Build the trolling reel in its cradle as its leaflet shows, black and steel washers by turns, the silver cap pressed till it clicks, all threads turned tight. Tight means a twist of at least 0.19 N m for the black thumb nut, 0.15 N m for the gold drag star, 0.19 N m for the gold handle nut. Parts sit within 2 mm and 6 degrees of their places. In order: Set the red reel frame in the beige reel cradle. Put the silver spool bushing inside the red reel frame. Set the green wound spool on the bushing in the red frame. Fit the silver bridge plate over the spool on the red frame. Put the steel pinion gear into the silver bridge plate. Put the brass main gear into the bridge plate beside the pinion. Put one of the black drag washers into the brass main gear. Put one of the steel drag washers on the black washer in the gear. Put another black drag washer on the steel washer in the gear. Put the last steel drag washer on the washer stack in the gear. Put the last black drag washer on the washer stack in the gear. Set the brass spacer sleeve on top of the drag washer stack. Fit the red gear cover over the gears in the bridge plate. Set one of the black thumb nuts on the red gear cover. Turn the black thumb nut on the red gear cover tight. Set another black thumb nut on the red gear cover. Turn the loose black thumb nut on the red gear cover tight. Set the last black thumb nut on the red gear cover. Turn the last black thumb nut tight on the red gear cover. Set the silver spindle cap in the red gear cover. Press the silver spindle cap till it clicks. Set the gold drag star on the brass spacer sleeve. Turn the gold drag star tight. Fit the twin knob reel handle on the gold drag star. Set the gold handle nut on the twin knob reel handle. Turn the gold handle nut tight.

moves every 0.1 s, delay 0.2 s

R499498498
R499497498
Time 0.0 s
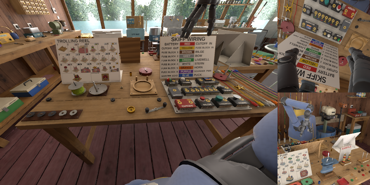C539 R582516401499600500407499462152t500408677i515590678m485590678e619437296

R500494499e501497503
R500490499e502493503
R499485499e502488503
R499482498e502484503
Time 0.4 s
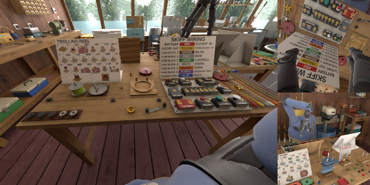C539 R583516401499600500407499462152t500408677i515590678m485590678e619438296

R499477498e501480502
R499474498e500478502
R499470499e497477502
R500473499e499478502
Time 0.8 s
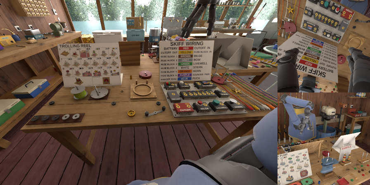C539 R582516401499600500407499462152t500408677i515590678m485590678e619438296

R500475499e500479502
R500477498e501480503
R499478498e502481503
R499478498e502481503
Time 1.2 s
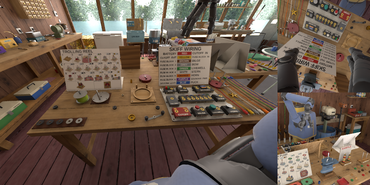C539 R583514401499600500407499462152t500408677i515590678m485590678e618437296

R499478499e502480503
R499476499e501479503
R499475498e501479503
R499476498e502480503
